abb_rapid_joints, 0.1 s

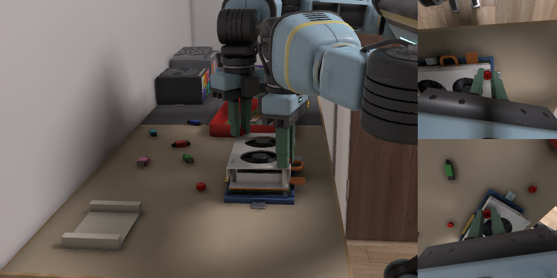R joints 128 12 -93 87 -84 89 -52, 516 -5 81, 0 -1 -100, -80 -61 0, 16. L joints 121 44 -84 120 92 -95 52, 442 175 80, 0 0 -100, 40 92 0, 16. Torso joints 328. Base. Camera 537 1070 409, 4 -95 -31, -100 -3 -4
T_ROB_R: MoveAbsJ [128.0,12.2,-92.5,87.2,-84.4,89.3,-52.4], vmax, fine, tool0;
T_ROB_R: g_MoveTo 16.1;
T_ROB_L: MoveAbsJ [121.4,44.3,-83.8,119.6,92.1,-95.2,52.1], vmax, fine, tool0;
T_ROB_L: g_MoveTo 16.3;
Set_torso [328.1];
Set_base [0.0,0.0,0.0];

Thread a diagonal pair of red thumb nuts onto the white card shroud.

T_ROB_R: MoveAbsJ [128.9,12.1,-93.7,86.8,-83.4,88.4,-25.4], vmax, fine, tool0;
T_ROB_R: g_MoveTo 9.1;
T_ROB_L: MoveAbsJ [121.6,44.1,-84.0,119.4,92.2,-95.0,24.1], vmax, fine, tool0;
T_ROB_L: g_MoveTo 9.1;
